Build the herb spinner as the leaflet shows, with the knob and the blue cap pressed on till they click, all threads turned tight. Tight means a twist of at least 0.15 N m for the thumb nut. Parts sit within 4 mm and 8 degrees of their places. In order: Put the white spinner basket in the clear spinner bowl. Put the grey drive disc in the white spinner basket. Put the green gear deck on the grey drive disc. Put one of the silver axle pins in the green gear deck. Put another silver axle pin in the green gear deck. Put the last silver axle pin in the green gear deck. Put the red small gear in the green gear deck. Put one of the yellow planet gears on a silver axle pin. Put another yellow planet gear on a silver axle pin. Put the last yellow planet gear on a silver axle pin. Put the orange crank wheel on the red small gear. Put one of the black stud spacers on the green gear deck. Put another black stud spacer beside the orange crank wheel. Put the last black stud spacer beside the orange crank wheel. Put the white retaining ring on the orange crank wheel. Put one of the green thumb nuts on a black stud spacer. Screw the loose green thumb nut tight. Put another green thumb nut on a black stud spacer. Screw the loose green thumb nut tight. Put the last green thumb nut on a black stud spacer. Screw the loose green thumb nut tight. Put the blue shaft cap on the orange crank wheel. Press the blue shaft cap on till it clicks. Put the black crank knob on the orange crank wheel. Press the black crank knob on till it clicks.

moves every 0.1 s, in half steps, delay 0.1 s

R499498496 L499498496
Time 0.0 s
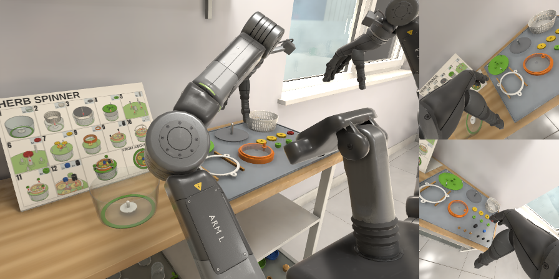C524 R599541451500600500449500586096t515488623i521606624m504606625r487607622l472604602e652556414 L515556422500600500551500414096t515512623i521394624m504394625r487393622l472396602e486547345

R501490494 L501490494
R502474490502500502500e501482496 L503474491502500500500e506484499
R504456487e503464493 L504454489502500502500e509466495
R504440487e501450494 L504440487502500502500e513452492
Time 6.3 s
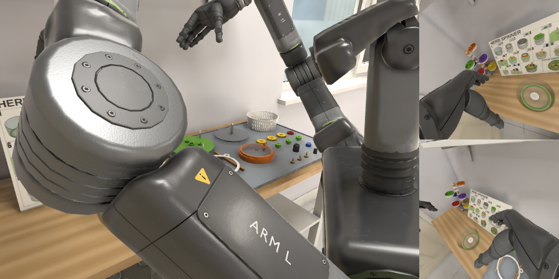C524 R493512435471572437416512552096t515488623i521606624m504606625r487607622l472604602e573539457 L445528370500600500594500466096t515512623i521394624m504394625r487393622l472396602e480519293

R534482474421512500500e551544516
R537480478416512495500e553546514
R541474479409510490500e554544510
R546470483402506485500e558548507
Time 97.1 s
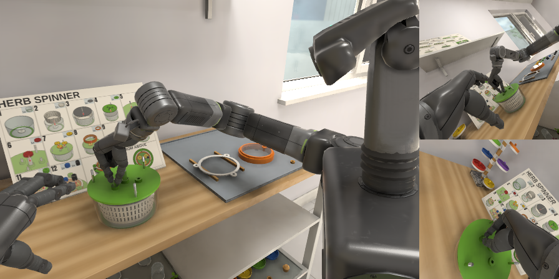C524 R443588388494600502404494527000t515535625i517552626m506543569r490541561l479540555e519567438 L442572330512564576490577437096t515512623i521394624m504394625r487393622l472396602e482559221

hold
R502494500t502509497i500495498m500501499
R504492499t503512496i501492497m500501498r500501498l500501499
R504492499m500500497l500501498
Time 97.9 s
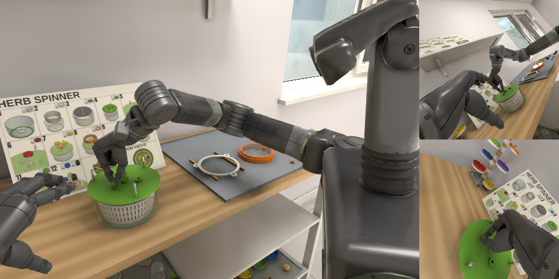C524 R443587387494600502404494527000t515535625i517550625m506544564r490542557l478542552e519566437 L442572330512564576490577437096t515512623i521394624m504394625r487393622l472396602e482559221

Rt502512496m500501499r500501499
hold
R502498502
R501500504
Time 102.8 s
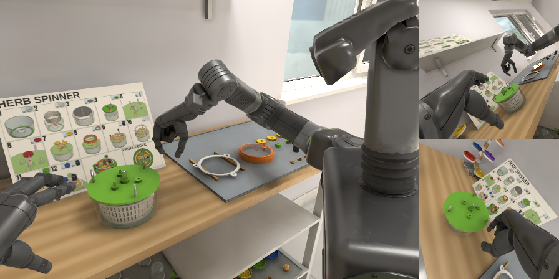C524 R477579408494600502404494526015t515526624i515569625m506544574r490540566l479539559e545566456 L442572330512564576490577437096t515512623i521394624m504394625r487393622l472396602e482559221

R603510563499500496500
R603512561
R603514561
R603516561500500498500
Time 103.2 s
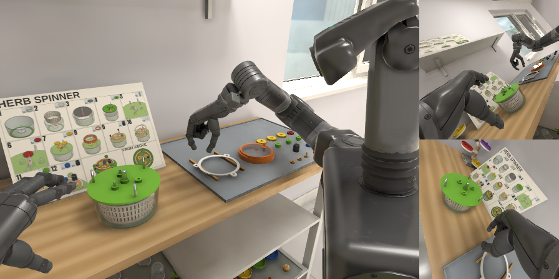C524 R498582421495600502404495526015t515526624i515569625m506543574r490540566l479539559e570569463 L442572330512564576490577437096t515512623i521394624m504394625r487393622l472396602e482559221

R603516561
R601516561497498496500
R601516561e673486439
R601516561500500498500e660490422
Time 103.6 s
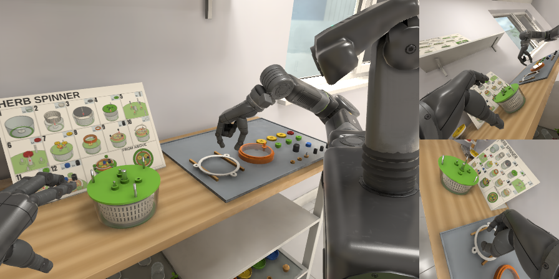C524 R518585433497600501403497525015t515526624i515569625m506543574r490540566l479539559e605568460 L442572330512564576490577437096t515512623i521394624m504394625r487393622l472396602e482559222

R601516561e640502413
R603516561500500498500e621510408
R603516561e601516407
R601518561e581522412
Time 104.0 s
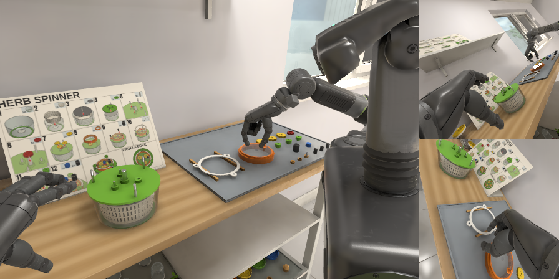C524 R541590446497600500403497525015t515526624i515569625m506543574r490540566l479539559e639569438 L443572330512564576490577437096t515512623i521394624m504394625r487393622l472396602e482559222

R599518562e566526419
R599516562500500498500e552526429
R599516562e535524442
R599516562501498496500e530526449
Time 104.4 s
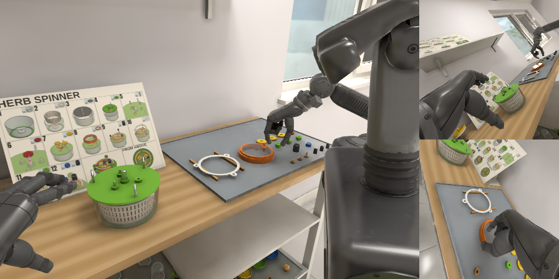C524 R559593457497600500403498525015t515526624i515569625m506543574r490540566l479539559e648573426 L443572330512564576490577437096t515512623i521394624m504394625r487393622l472396602e482559222

R599518562e523522456
R598518560e517518465
R596518558500500498500e510516474
R590518555e506512485
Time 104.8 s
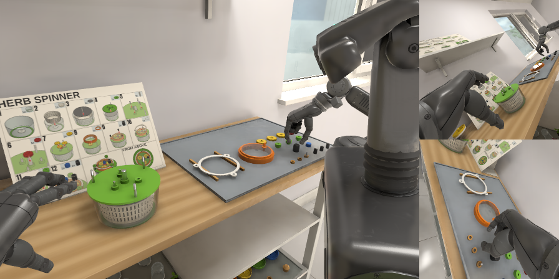C524 R582597471499600500403499524015t515526624i515569625m506543574r490540566l479539559e654579415 L443572330512564576489577437096t515512623i521394624m504394625r487393622l472396602e482559222

R565520540e501510494
R541520526502500498500
R518522511
R507520505
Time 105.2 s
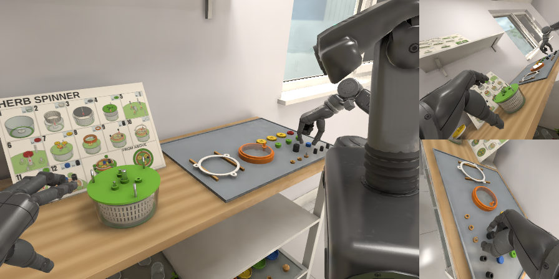C524 R591601477499600500403499524015t515526624i515569625m506543574r490540566l479539559e654581414 L443572330512564576490577436096t515512623i521394624m504394625r487393622l472396602e482558222

R500518502500500498500
R500516500
hold
hold
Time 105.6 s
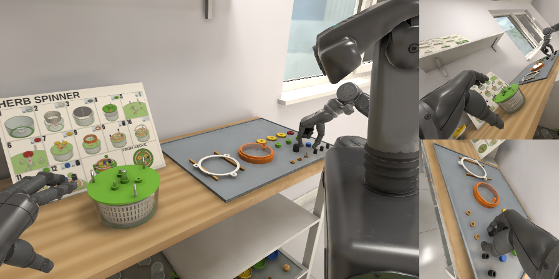C524 R592605477500600500403500524015t515526624i515569625m506543574r490540566l479539559e654582413 L443572330512564576489577437096t515512623i521394624m504394625r487393622l472396602e482558222

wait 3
R496500499
hold
R496498499
hold
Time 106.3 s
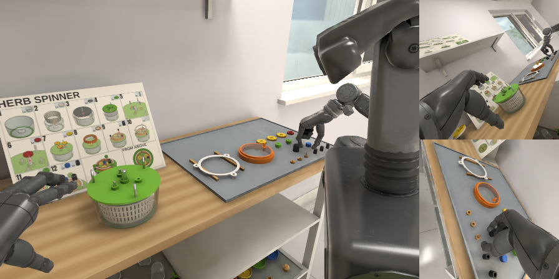C524 R592605477500600500403500524015t515526624i515569625m506543574r490540566l479539559e654582413 L443572330512564576489577437096t515512623i521394624m504394625r487393622l472396602e482558222

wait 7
R497506494t500504500i500497500
R496512490t500505500i500496500
R496518488
R496522488t500504500i500496500
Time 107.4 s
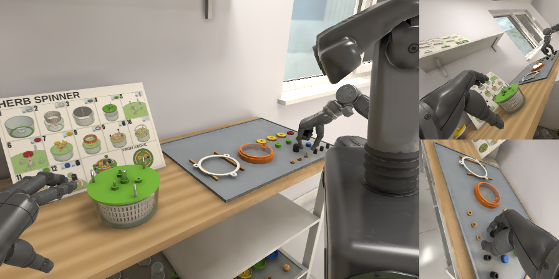C524 R591607476500600500403500524010t515530624i516566625m506543574r490540566l479539559e655583411 L443572330512564576489577437096t515512623i521394624m504394625r487393622l472396602e482558222

R497520492t500504500i500496500
R497514496t500504500i500496500
Rt499504500i500496500
Rt499504500i500496500
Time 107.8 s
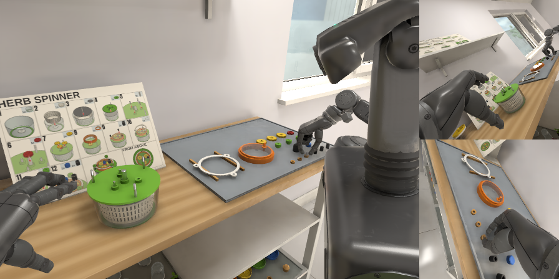C524 R591611475500600500403500524003t516534624i516561625m506543574r490540566l479539559e655584410 L443572330512564576489577437096t515512623i521394624m504394625r487393622l472396602e482558222

Rt500504500i501496500
Rt500504500i500495500
Rt500504500i500495500
Rt500501499i500499499
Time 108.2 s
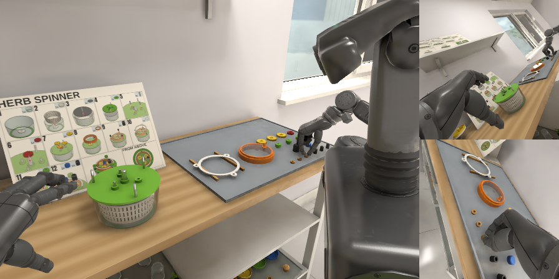C524 R591611475500600500403500524000t515538625i516557626m506543574r490540566l479539559e655584410 L443572330512564576489577437096t515512623i521394624m504394625r487393622l472396602e482558222

R500500500t501504498i501496498m500500498r500500498l500500499
Rt501505498m500500497r500500497l500500497
Rm500500497r500500497
Rt500505499m500500497r500500497l500500498
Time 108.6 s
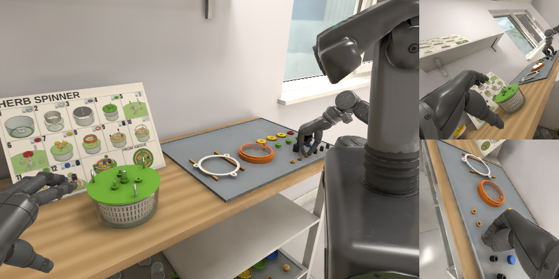C524 R591611475500600500403500524000t515539624i516556625m506544572r490540564l479540557e655584410 L443572330512564576489577437096t515512623i521394624m504394625r487393622l472396602e482558222

R498498498i500496499m500500497l500501498
Rr500501498
hold
R498490500
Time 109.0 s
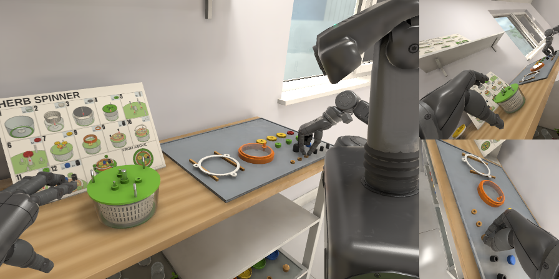C524 R591611475500600500403500524000t515539624i516556625m507544569r490541561l479540555e655584410 L443572330512564576489577437096t515512623i521394624m504394625r487393622l472396602e482558222

R498478500
R495464497
R489456494
R480456489500502500500
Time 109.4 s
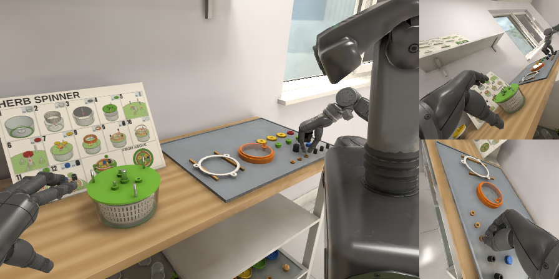C524 R591606474500600500403500524000t515539624i516556625m507544569r490541561l479541555e655581411 L443572330512564576489577437096t515512623i521394624m504394625r487393622l472396602e482558222

R469464481500504500500
R449470470500508500500
R424476455500510500500e494488515
R407478446500512500500
